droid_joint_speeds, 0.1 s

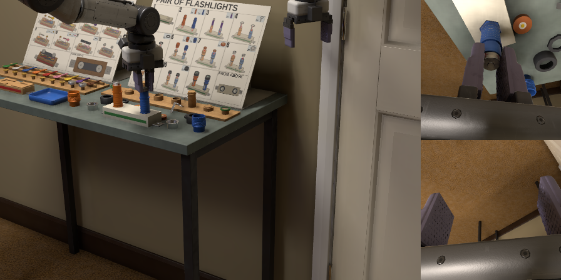R joints -48 3 0 132 0 -84 0, 103 -250 207, 0 -3 -100, 4 -100 3, 94. L joints -4 35 -58 106 14 -73 65, 193 172 100, 0 0 -100, 9 -100 0, 17. Torso joints 760. Base. Camera -1505 541 609, 89 -29 -36, -31 -95 -1

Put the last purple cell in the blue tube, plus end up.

[0.00, 0.00, 0.00, 0.00, 0.00, 0.00, 0.00, 0.00, 0.00, 0.00, 0.00, 0.00, 0.00, 0.00, 0.00, 0.50, 0.000, 0.000, 0.000, 0.00]
